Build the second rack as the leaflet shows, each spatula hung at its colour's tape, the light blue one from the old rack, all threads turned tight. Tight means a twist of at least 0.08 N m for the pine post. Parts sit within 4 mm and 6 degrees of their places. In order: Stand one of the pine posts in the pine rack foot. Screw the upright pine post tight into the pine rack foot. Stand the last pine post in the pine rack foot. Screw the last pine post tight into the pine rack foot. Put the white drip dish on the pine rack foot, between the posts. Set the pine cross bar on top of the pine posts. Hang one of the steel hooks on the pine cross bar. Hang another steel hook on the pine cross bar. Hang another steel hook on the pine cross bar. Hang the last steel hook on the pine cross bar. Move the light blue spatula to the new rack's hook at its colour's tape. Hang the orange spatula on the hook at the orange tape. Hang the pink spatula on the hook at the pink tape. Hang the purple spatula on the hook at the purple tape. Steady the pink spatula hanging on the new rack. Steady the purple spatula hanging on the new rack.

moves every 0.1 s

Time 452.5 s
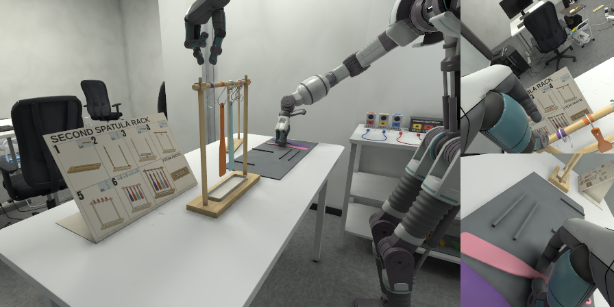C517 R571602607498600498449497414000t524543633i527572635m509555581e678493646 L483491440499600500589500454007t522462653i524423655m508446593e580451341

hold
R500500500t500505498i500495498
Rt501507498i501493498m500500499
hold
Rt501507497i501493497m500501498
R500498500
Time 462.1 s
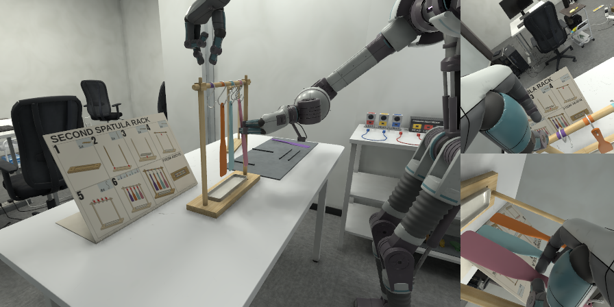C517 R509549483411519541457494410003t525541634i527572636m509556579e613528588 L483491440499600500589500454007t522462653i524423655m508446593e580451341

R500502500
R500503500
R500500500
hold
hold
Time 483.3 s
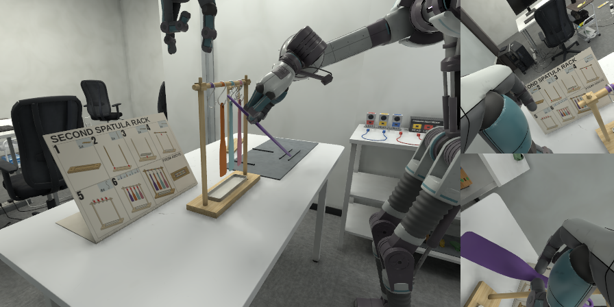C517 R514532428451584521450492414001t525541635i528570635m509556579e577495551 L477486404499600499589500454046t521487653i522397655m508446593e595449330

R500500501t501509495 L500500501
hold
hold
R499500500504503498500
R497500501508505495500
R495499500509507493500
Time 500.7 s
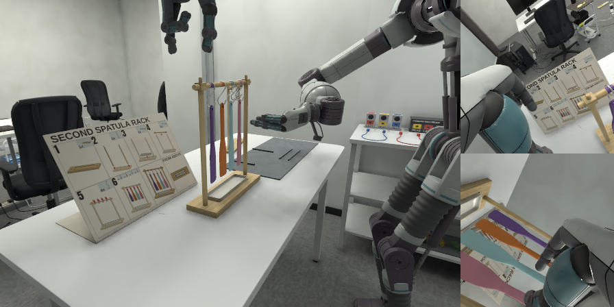C517 R523540476408502540460500408020t522530653i522587654m509554592e602516587 L477486404499600499589500454046t521487653i522397655m508446593e595449330

R493499512501498502500m500500501
R489499509t500504500i500496500m500500499
R488500507t500501500i500499500m500500499
R488500505t500501500i500499500
R493500503t500499500m500500501
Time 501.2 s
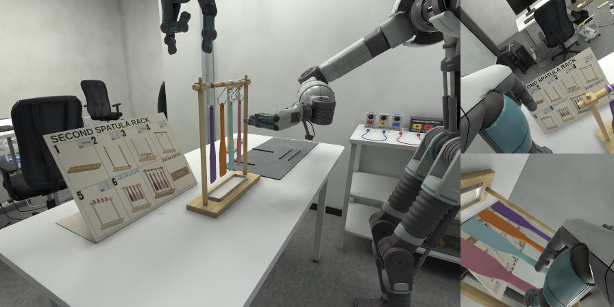C517 R518540480408500539461500408018t522532653i522586654m509554592e603514591 L477486404499600499589500454046t521487653i522397655m508446593e595449330

hold
R500500500
hold
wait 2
R496502503500498500500e499495503
R491504505500497500500e499492507
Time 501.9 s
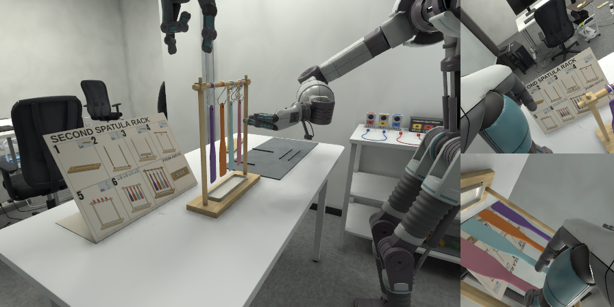C517 R517540480407500538462500407018t522531653i522586654m509554593e602513592 L477486404499600499589500454046t521487653i522397655m508446593e595449330

R489504507500497501500e500492507
R490503506500497501500
R490501504500498500500
R491501503
R491500503
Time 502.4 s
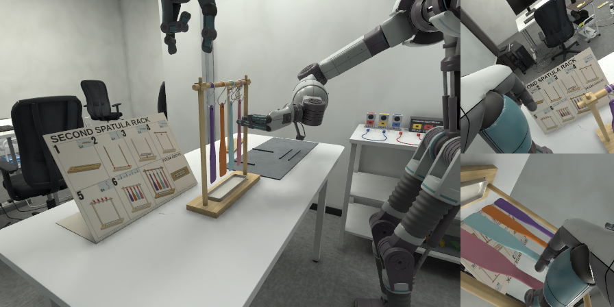C517 R512541483406500534466500406018t522531653i522586654m509554593e602510594 L477486404499600499589500454046t521487653i522397655m508446593e595449330

R491500503
R495500502
Rt500499500
hold
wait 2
R500500502t499502500i500498500
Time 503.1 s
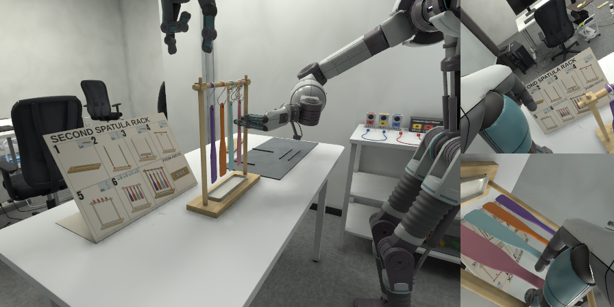C517 R509541483406500534466500406018t522532653i522586654m509554593e602510594 L477486404499600499589500454046t521487653i522397655m508446593e595449330

R501500502t500505500i501494500
Rt500508500i501491500
Rt500503500i501494500
Rt499502500i500496500
Rt499502500i500497500
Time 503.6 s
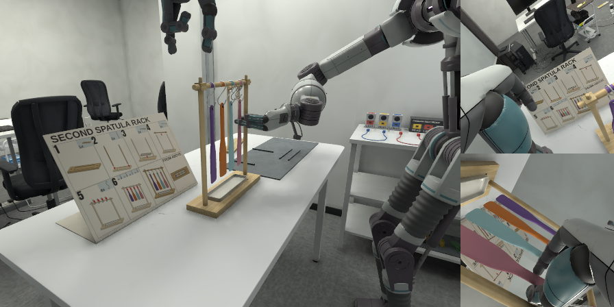C517 R510541484406500534466500406007t522538653i524577655m509554593e602510595 L477486404499600499589500454046t521487653i522397655m508446593e595449330

hold
Rt501500500i500499500
Rt501501499i501498499m500500497
R500500499i500498499m500499496
Rt500503500i500497500m500499496
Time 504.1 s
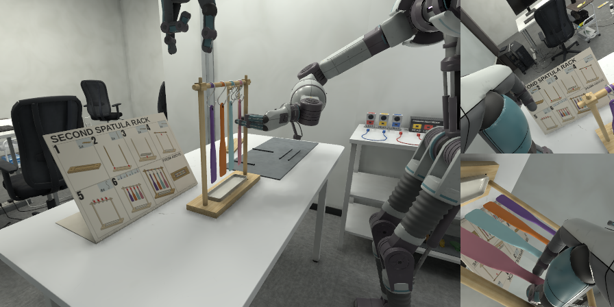C517 R510541484406500534466500406005t522539652i524575654m509554590e602510595 L477486404499600499589500454046t521487653i522397655m508446593e595449330

Ri500498500m500500496
hold
Rt500503499i500497499m500501498
hold
Rm500500499
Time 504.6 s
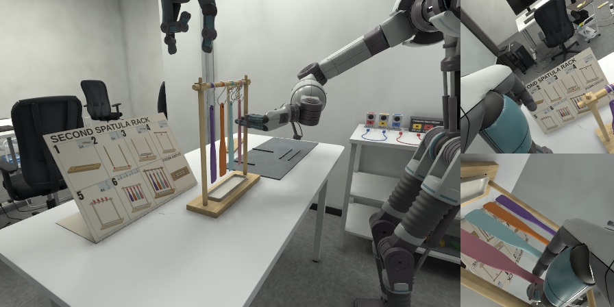C517 R510541484406500534466500406003t521541653i524574654m509555586e602510594 L477486404499600499589500454046t521487653i522397655m508446593e595449330

Rt500502500
R500498500
R500497500
R499498499500504500500
R499499498500508500500
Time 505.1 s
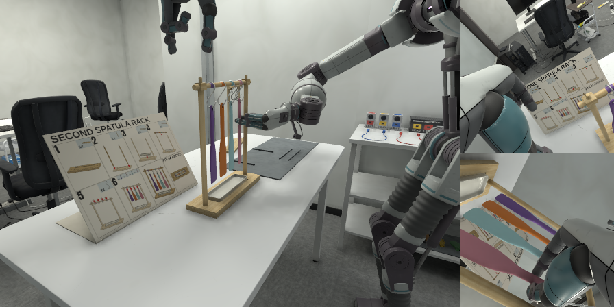C517 R509541484407500536464500407003t521540653i524574654m509554586e602510594 L477486404499600499589500454046t521487653i522397655m508446593e595449330

R500500497500509500500e494509483
R500500497500509500500
R499502499
R500502499
hold
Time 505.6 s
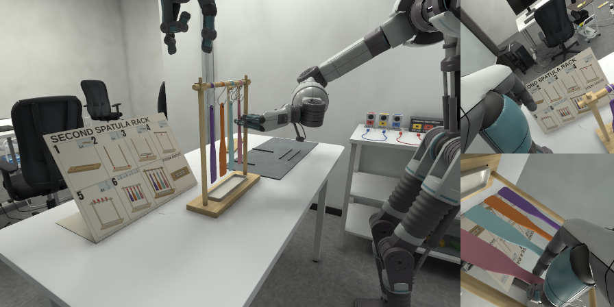C517 R509541483412500547453500412005t521539653i524575655m509554586e600514587 L477486404499600500589500454046t521487653i522397655m508446593e595449330

R501501501
hold
hold
hold
hold
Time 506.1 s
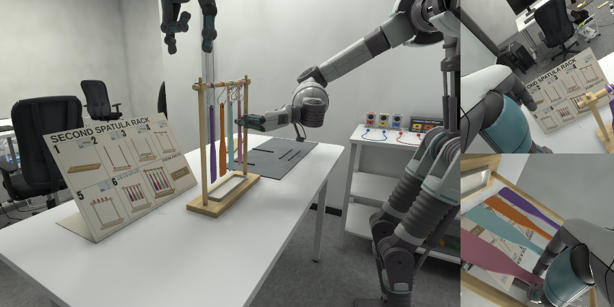C517 R509541483412500547453500412005t521539653i524575655m509554586e600514588 L477486404499600499589500454046t521487653i522397655m508446593e595449330

hold
hold
R500498499500501500500
R499497499500502501500
R499498498499505501500t501505499
